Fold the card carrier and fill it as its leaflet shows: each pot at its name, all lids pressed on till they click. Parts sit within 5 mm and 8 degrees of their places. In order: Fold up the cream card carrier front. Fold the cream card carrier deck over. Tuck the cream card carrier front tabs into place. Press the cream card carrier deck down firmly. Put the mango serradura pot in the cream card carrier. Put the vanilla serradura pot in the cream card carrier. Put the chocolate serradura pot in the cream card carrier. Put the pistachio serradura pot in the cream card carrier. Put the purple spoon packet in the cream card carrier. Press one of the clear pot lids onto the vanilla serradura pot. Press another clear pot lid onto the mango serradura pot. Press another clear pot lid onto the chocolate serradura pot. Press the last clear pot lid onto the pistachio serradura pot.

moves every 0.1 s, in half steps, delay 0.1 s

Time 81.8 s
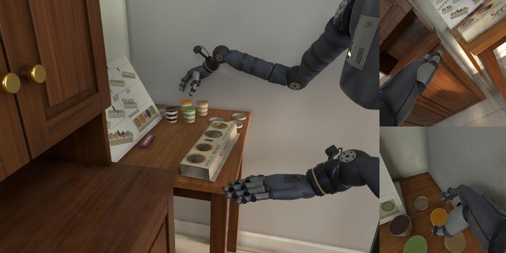C524 R497600575457588479457501590068t515505624i523588625m506588625r490540566l479539560e603577540 L542619394470595509591531472031t555396574i527356597m504345600r482355597l460377585e604563308

hold
hold
R499512498
R497526499
R499536498
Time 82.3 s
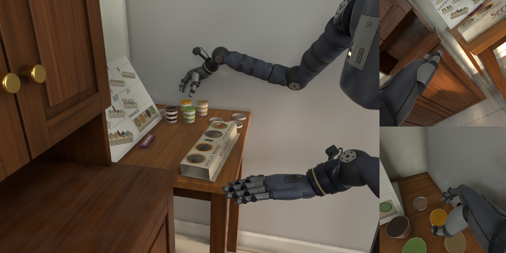C524 R496603575457588480457500590068t515505624i523588625m506588625r490540566l479539560e603578539 L542619394470595509591531472031t555396574i527356597m504345600r482355597l460377585e604563308

R499540498
R499538498
R499530498
R500518500
hold
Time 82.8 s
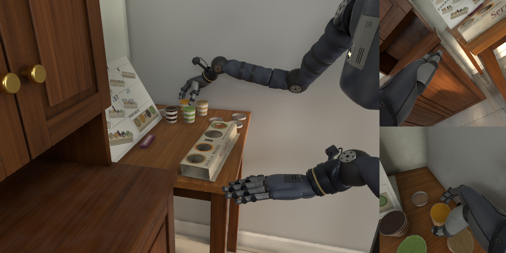C524 R496611575457588480457500590068t515505624i523588625m506588625r490540566l479539560e604580537 L542619394470595509591531472031t555396574i527356597m504345600r482355597l460377585e604563308

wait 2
Rt500506500i500495500m500495500
hold
Rt500506500i500495500m500495500
Rt500505500i500495500m500495500
Rt500504500i500495500m500495500
